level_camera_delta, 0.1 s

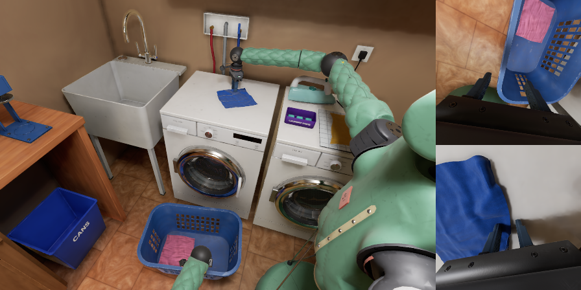R 127 686 1274, 0 100 0, -28 0 96, 31. L -29 1159 402, 4 98 19, 11 -20 97, 71. Camera 1549, 2 68 74, 100 -3 0

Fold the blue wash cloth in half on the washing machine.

R501503499500500500484 L500500500500500500500
